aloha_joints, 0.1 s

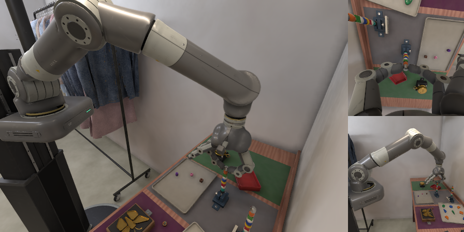R joints 27 58 33 70 -52 71 -156, 737 -107 1035, 0 0 -100, -82 58 0, 12, tips 0 -19 158, 30 124 157, 0 15 160, -30 124 157. Torso joints 912. Base. Camera 588 -534 1431, -6 90 -42, 100 6 0
[0.477, 1.015, 0.575, 1.218, -0.903, 1.248, -2.726, 0.08, 0.000, -0.019, 0.158, 0.030, 0.124, 0.157, 0.000, 0.015, 0.160, -0.030, 0.124, 0.157, 0.912, 0.000, 0.000, 0.000]

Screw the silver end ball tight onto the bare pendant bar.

[0.452, 1.004, 0.531, 1.217, -0.856, 1.234, -2.464, 0.00, 0.000, -0.016, 0.156, 0.030, 0.122, 0.159, 0.000, 0.010, 0.157, -0.030, 0.123, 0.158, 0.912, 0.000, 0.000, 0.000]
